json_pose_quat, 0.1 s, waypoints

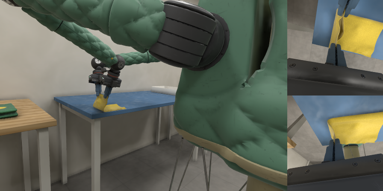R 769 72 891, -31 15 -94, -1 -99 -15, 2. L 679 73 892, 31 13 -94, -1 -99 -14, 2. Base. Camera -145 581 1040, 70 -70 -14, -70 -71 4
{"right": {"position": [0.769, 0.072, 0.891], "rotation": [0.077, -0.985, -0.008, 0.155], "gripper": 0.002}, "left": {"position": [0.679, 0.073, 0.892], "rotation": [0.070, -0.985, 0.016, -0.157], "gripper": 0.002}, "base": [0.000, 0.000, 0.000]}

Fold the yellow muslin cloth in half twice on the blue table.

{"right": {"position": [0.769, 0.060, 0.891], "rotation": [0.112, -0.981, -0.014, 0.156], "gripper": 0.003}, "left": {"position": [0.677, 0.061, 0.892], "rotation": [0.111, -0.981, 0.022, -0.157], "gripper": 0.000}, "base": [0.001, 0.000, 0.000]}
